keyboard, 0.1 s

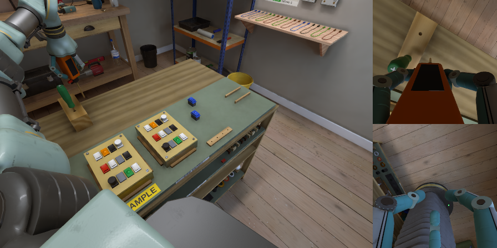R 517 434 65, 0 100 0, -14 0 -99, 38, tips 0 -27 146, 23 14 146, -23 13 147. L -445 362 638, -12 98 13, -15 -15 98, 33, tips 0 20 142, 24 -26 145, -12 14 135. Base. Head 36 46. Camera 582, 0 72 69, 100 0 0

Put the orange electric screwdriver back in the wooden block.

L> a17 s2 x15
